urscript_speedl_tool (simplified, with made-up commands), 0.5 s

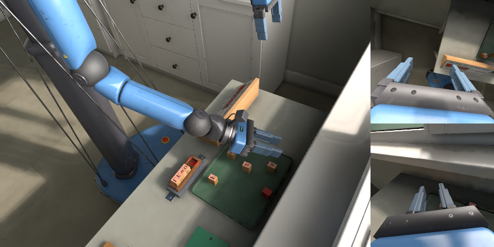R 145 651 443, 91 37 -19, -17 -8 -98, 34. L 188 508 796, 14 99 -9, -57 1 -82, 94. Base. Camera 737, -12 75 65, 99 16 0

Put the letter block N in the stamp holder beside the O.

right: speedl(in_tool([-0.003, -0.062, -0.002, 0.53, -0.03, -0.50]), a=5)
right: rq_move(163)
left: speedl(in_tool([0.000, 0.000, 0.000, 0.00, 0.00, 0.00]), a=5)
left: rq_move(0)
set_base([0.000, 0.000, 0.000])
